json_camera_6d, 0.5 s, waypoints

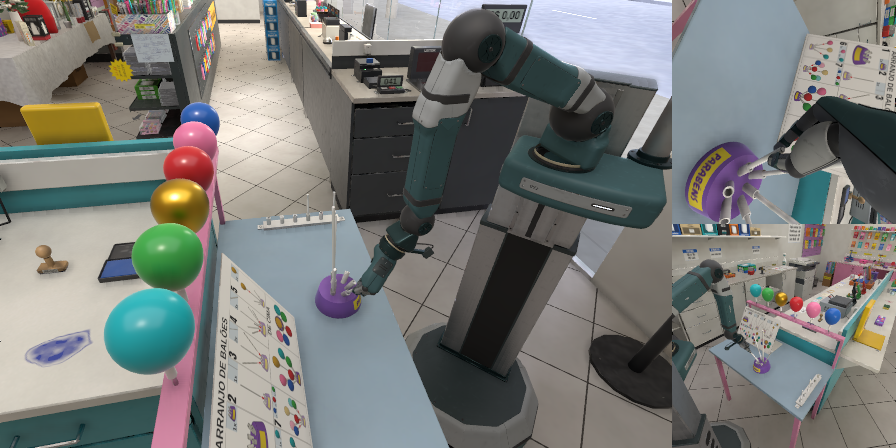R 59 159 916, -41 38 83, -43 72 -55, 0, tips 16 36 124, 16 55 126, 6 44 68. Base. Camera 673, 3 -80 -60
{"arm": {"position": [0.059, 0.159, 0.916], "rotation": [0.803, 0.582, 0.128, -0.433, 0.717, -0.547], "gripper": 0.000, "thumb": [0.016, 0.036, 0.124], "index": [0.016, 0.055, 0.126], "middle": [0.006, 0.044, 0.068]}, "base": [0.000, 0.000, 0.000]}

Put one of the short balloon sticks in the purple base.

{"arm": {"position": [0.059, 0.159, 0.916], "rotation": [0.802, 0.583, 0.129, -0.434, 0.718, -0.545], "gripper": 0.012, "thumb": [0.015, 0.029, 0.125], "index": [0.015, 0.065, 0.126], "middle": [0.006, 0.044, 0.070]}, "base": [0.000, 0.000, -0.001]}
